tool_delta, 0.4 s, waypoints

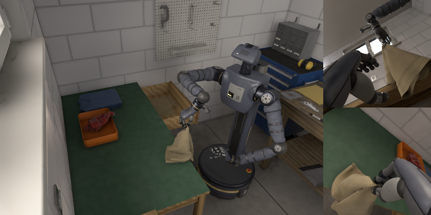R 161 942 1127, 0 100 0, -97 0 -25, 0, tips 13 39 124, 22 51 126, 1 49 127, -12 47 121, -28 49 109. L 360 1196 1137, -98 3 -18, 3 100 1, 66, tips 15 -7 125, 21 -87 125, 4 -88 125, -13 -88 121, -28 -90 109. Base. Camera 1333, 0 58 82, 100 -1 0

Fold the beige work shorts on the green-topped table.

R512522519499500494500t506532484i497480491m503489493r500500500l500500500 L500500500500500500501t500501500i500500500m500500500r500500500l500500500 B500500500
